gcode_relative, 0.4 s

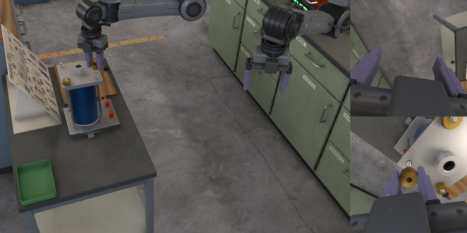R 229 -628 316, -1 0 -100, -21 -98 0, 31. L 461 -55 467, 0 0 -100, 0 -100 0, 94. Base. Camera 1428 -232 1191, -74 -6 -67, -11 99 4

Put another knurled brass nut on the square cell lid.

T1 G91 G1 X0.7 Y0.1 Z-8.3 A0.0 B0.0 C0.0 S21.9
